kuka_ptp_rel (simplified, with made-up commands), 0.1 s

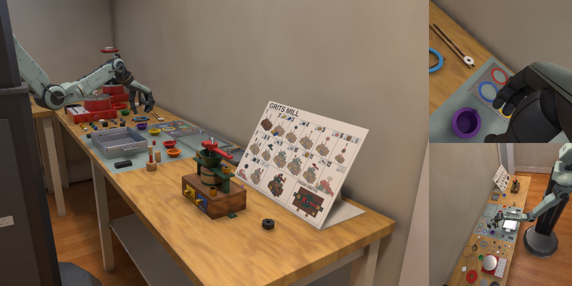R joints 64 28 83 -10 -76 15, 370 -613 891, 0 0 -100, 19 -98 0, 41, tips 19 26 149, 31 86 150, 8 86 150, -13 48 80. Torso joints 661. Base. Camera -1368 -144 1327, 84 -43 -33, -45 -89 0

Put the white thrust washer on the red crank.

PTP_REL {A1 -0.04, A2 0.02, A3 -0.10, A4 -0.06, A5 0.05, A6 0.03}
GRIP(41.7)
SET_base({forward 24.9, left -0.4, turn_left -2.46})
